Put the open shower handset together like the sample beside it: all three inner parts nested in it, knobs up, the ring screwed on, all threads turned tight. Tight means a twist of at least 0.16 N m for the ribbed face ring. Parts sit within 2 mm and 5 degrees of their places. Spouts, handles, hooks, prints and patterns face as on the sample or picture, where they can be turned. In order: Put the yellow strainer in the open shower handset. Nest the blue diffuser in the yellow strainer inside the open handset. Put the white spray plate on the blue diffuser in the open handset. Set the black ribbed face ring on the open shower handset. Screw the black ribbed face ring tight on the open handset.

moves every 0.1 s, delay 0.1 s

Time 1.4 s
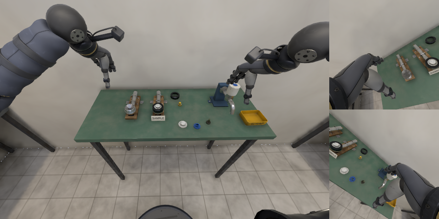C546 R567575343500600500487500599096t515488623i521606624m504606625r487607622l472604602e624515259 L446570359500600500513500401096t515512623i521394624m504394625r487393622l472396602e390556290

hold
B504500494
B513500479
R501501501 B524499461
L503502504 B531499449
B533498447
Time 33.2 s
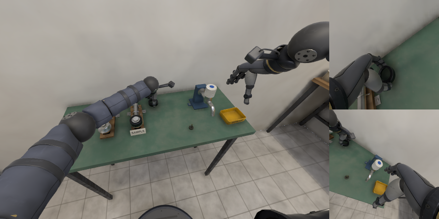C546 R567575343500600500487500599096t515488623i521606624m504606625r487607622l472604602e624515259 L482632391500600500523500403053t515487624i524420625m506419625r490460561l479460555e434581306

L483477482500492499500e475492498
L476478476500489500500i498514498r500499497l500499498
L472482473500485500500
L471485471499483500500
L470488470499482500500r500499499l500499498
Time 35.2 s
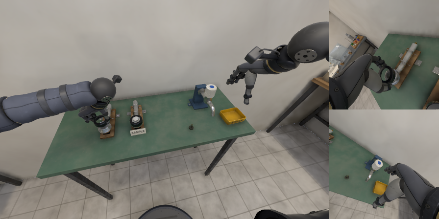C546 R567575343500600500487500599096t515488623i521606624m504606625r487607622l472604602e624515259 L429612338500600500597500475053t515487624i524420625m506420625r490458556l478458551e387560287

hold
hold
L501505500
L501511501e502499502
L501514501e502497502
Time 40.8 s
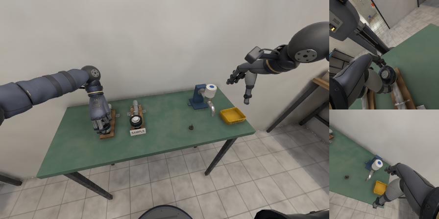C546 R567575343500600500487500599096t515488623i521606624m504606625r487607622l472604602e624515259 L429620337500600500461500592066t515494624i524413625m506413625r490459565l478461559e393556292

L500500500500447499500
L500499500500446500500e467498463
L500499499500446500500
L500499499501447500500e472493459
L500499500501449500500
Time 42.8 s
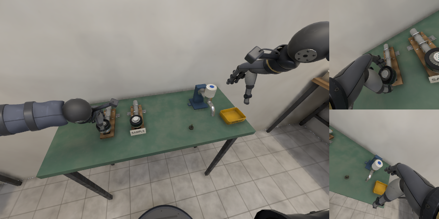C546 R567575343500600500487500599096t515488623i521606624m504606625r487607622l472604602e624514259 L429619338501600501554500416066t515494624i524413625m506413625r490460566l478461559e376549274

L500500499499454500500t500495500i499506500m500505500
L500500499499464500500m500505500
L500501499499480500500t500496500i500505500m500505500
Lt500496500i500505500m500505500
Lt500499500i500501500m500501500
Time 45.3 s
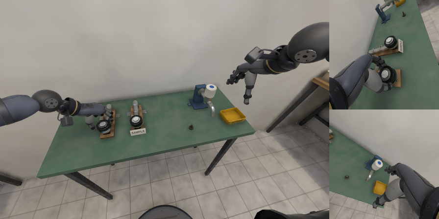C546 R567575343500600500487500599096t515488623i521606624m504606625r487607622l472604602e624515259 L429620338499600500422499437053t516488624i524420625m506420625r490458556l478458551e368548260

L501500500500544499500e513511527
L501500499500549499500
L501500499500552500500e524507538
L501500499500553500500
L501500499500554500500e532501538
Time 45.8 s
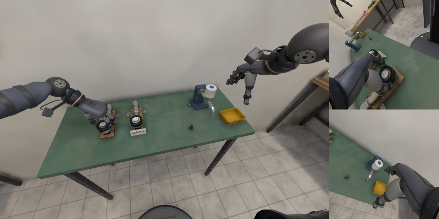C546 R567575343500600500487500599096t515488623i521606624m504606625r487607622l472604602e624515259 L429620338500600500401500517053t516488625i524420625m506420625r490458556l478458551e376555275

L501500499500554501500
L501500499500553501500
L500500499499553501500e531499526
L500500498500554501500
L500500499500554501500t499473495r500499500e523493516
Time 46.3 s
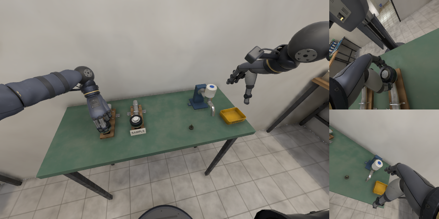C546 R567575343500600500487500599096t515488623i521606624m504606625r487607622l472604602e624514259 L429620337501600501460500592053t517488625i524420625m506420625r490458556l478458551e393555292

L500500499500550502500t499483498i499508499m500508499
L500500499500541502500t500497500i500501500m500501500r500500499
L500500499500529501500t500501500i500499500m500499500r500501500e507492504
L500500499500514501500t500502500i500498500m500497500
L500500500500504501500t499503500i500497500m500496500
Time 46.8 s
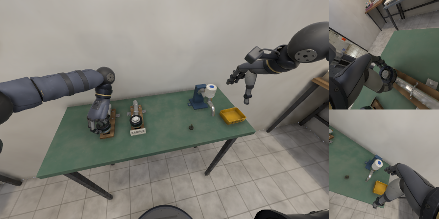C546 R567575343500600500487500599096t515488623i521606624m504606625r487607622l472604602e624514259 L429619337501600500539499592056t518490625i524419625m506419626r490458556l478458551e400551297

Lt499505500i500494500m500494500r500500501l500501501
L499500500t498504500r500502503
Lt498502500r500501506l501502505
Lt499500500i499499500r500501504l501501504
L499499500r500500503
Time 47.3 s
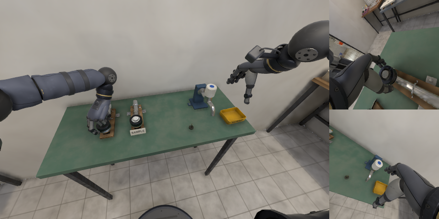C546 R567574343500600500487500599096t515488623i521606624m504606625r487607622l472604602e624514259 L429619337500600500542500591067t516495625i524413625m506413625r490460559l478460553e400550297

Lt500499500r500500502l500501504
Lr500500502
Lr500500502l501501503
Lr500500502
Lr500500502
L500500499500490500500r500500502
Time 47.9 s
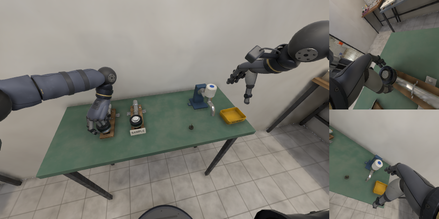C546 R567574343500600500487500599096t515488623i521606624m504606625r487607622l472604602e624514259 L428619337500600500542500591066t515494625i523412625m506413625r490460565l479461559e400550297

L500500499500477500500
L500500500500464500500
L500501500500453500500e487506492
L500500500500448500500
L499500500500447500500
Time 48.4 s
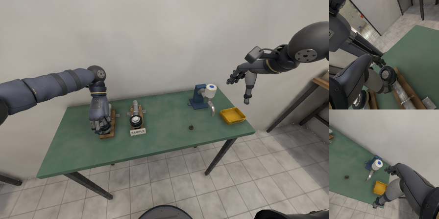C546 R567575343500600500487500599096t515488623i521606624m504606625r487607622l472604602e624515259 L429620337500600500482499598066t515494625i523412625m506413625r490460566l479461559e397554295

L500500500500447499500e471504476
L500499500500447499500
L500499500500446499500e467498466
L500499500500446499500
L500499499500447500500e470494459
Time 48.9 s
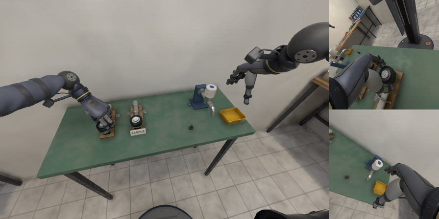C546 R567575343500600500487500599096t515488623i521606624m504606625r487607622l472604602e624515259 L429620337500600500407500537066t515494625i523412625m506413625r490460566l479461559e382555281

L500500500501447500500
L500500500501451500500e480491465
L500499500501456500500e487485473
L501499500501460500500e492481480
L501500499500465499500
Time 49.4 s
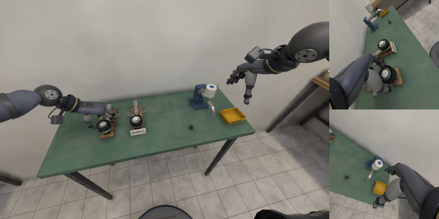C546 R567575343500600500487500599096t515488623i521606624m504606625r487607622l472604602e624514259 L428620338499600500414499449066t515494625i523412625m506413625r490460566l479461559e370550263

L500500499500469499500
L500500499500471500500e499495495
L501500500500471500500e497506495
L500500500499468500500e497514498
L499500501500466500500
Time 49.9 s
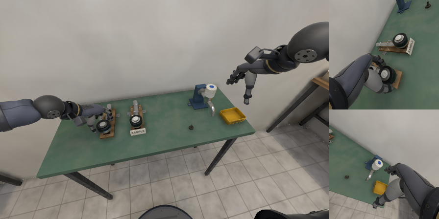C546 R567575343500600500487500599096t515488623i521606624m504606625r487607622l472604602e624514259 L429620337500600499456499410066t515494625i523412625m506413625r490460566l479461559e368546258

L499500501500464500500
L500500501500458500500
L500499501500452500500
L500500501500449500500e523499539
L500500500500447500500
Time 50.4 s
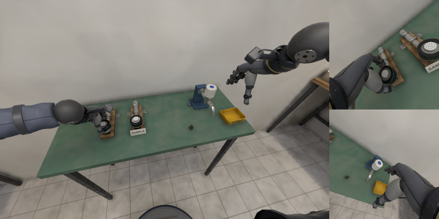C546 R567575343500600500487500599096t515488623i521606624m504606625r487607622l472604602e624514259 L428620338501600500532499405066t515494625i523412625m506413625r490460566l479461559e371550266

L500500500500446501500
L500500499499449501500t500496500i500505500m500505500e532502539
L500500499499457500500
L500500499499469500500t500496500i500505500m500505500
L500501499499484500500t500496500i500505500m500505500
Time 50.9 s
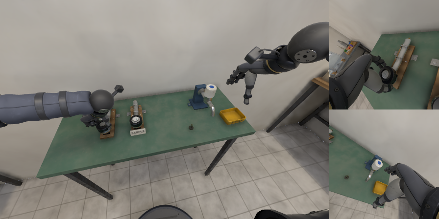C546 R567575343500600500487500599096t515488623i521606624m504606625r487607622l472604602e624514259 L428620337500600501594500466059t515491625i523417625m506417625r490460566l479461559e385551285

Lt500501500i500505500m500505500
L500500500499501500500t500501500i501500500m500501500
L500500500500503500500t500490499i500504500m500504499r500500499l500499499
L500500500500504500500t501478498i499508499m500508498r500500497l500500498
L500500500500507500500t501473496i499513499m500513497l501500497
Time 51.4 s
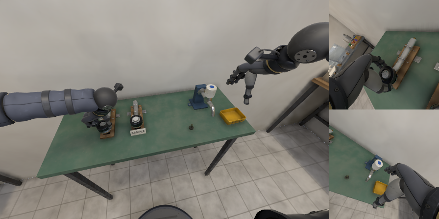C546 R567575343500600500487500599096t515488623i521606624m504606625r487607622l472604602e624514259 L428620337500600500596500471055t515490624i524419626m506420625r490460566l479461559e388552288

L500500500500517500500i499513498r500500497l501500497
L500500500500527500500t502473495i499515498m500515496r500500497e486494485
L500500501500539500500r500500497l500500498
L500500501500549500500r500500497l500500498e473495466
L500500500501552500500m500514497r500500497l500499498
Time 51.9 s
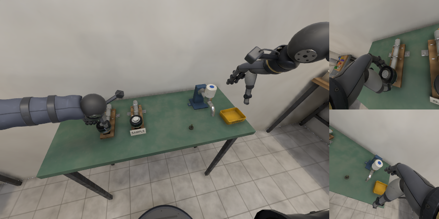C546 R567575343500600500487500599096t515488623i521606624m504606625r487607622l472604602e624514259 L428620338500600499570500429053t515489624i524420625m506421625r490460561l479461555e381550281

L501500500501552499500
L501500500500552499500r500499498l500499498e478499461
Re501502501 L501500499500550500500e486493470
L501500499501543500500
L501500499500535499500r500499499l500499499
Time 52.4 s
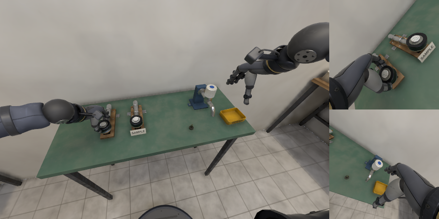C546 R567575343500600500487500599096t515488623i521606624m504606625r487607622l472604602e624515259 L428620338499600500483500401053t515488624i524420626m506421625r490459558l479460552e369549261

L501500499500531499500
L501500499500531500500e501495501
L501500499500530500500r499499499
L501500499500530500500
L501500499500532500500e504508511
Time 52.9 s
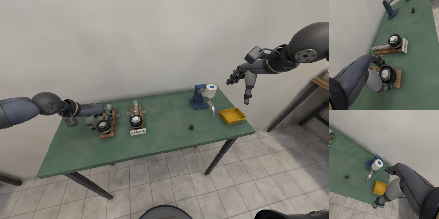C546 R567575343500600500487500599096t515488623i521606624m504606625r487607622l472604602e624515259 L428620338500600500431500427053t515488624i524420626m506421625r490458557l478459551e368547258

L500500499500536500500
L501499499500541500500
L501500498500545500500
L500500498500550500500e520506534
L500500498500553500500
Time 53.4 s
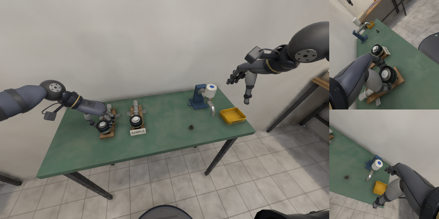C546 R567575343500600500487500599096t515488623i521606624m504606625r487607622l472604602e624515259 L429620337500600500400500493053t514488624i524420626m506421625r490458556l478459551e372553268

L500500498500553500500
L500500498500553500500e531502536
L499500498500553500500
L499500498500553501500e531499528
L499500498500553501500e529497524
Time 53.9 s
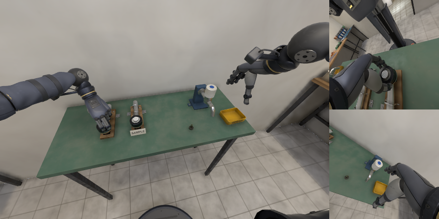C546 R567575343500600500487500599096t515488623i521606624m504606625r487607622l472604602e624515259 L429620337501600500441500580053t514489624i524421626m506421626r490458556l478459551e387556287

L499500498500553501500
L499500499500552500500t503474496i498513498m500513497r500499499e521492515
L499500499500546500500t501487499i499506499m500506499r500499500
L499500499500537500500t499500500i501500500m500499500r500501500
L499500500500523500500t499501500i501498500m500498500r500501500
